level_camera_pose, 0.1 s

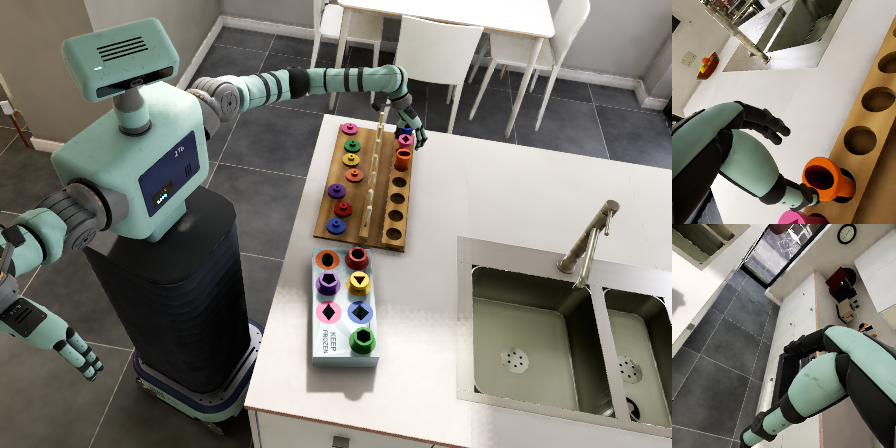R -317 657 291, 0 100 0, 89 0 -46, 81, tips 13 -10 103, 18 89 104, 3 90 105. L 300 1016 1177, 0 100 -1, -83 1 55, 60, tips 12 -3 105, 20 -75 105, 5 -75 105. Base. Camera 1160, 6 77 63, 100 -8 0
R421664323500600500589500454081t500500500i500500500m500500500 L575754544500600499417501555060t500500500i500500500m500500500 B500500500

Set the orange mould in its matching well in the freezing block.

L576759546501600500416500554061m500501500
